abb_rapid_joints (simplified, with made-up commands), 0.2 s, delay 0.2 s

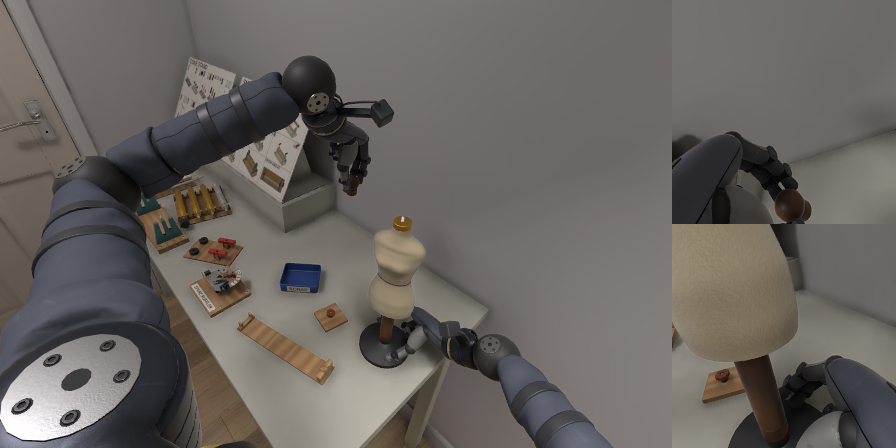R joints 54 -10 -81 43 116 -33 -16, 482 279 827, -50 56 -66, 69 72 8, 66, tips 16 6 124, 24 87 125, 6 88 125, -10 40 66, -21 39 59. L joints 82 78 -61 108 69 -83 42, 522 432 1127, 0 0 -100, -96 -27 -1, 21, tips 15 -30 124, 24 -66 125, 7 -65 125, -10 -43 56, -22 -42 51. Torso joints 714. Base. Head 45 37. Camera 111 62 1440, 56 56 -60, 71 -71 0
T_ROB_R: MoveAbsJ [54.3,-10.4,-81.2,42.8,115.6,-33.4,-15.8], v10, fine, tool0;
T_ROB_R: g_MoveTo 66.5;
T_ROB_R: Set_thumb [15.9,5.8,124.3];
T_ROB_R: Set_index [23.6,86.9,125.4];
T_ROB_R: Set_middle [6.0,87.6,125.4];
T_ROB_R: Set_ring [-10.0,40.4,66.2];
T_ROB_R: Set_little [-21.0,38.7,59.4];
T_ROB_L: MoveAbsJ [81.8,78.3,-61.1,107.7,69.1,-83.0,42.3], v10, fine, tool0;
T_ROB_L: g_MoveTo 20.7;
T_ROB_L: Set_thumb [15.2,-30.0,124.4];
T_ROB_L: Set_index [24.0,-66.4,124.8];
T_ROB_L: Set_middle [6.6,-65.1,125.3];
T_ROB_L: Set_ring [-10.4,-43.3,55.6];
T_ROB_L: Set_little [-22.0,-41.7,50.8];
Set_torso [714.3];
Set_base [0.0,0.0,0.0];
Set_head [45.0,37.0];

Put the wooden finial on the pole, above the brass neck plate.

T_ROB_R: MoveAbsJ [53.6,-11.7,-80.3,40.1,116.1,-34.2,-18.4], v60, fine, tool0;
T_ROB_R: Set_thumb [14.2,6.4,124.3];
T_ROB_R: Set_index [23.6,87.1,125.4];
T_ROB_R: Set_middle [6.0,87.5,125.4];
T_ROB_R: Set_ring [-10.1,40.6,65.9];
T_ROB_R: Set_little [-20.7,38.7,59.4];
T_ROB_L: MoveAbsJ [92.0,71.0,-59.3,111.6,73.9,-95.8,46.5], v300, fine, tool0;
T_ROB_L: g_MoveTo 6.3;
T_ROB_L: Set_thumb [15.7,-41.5,121.3];
T_ROB_L: Set_index [23.1,-60.9,123.3];
T_ROB_L: Set_middle [6.0,-59.1,123.5];
T_ROB_L: Set_ring [-10.7,-43.0,55.7];
T_ROB_L: Set_little [-21.5,-41.6,51.0];
Set_torso [711.9];
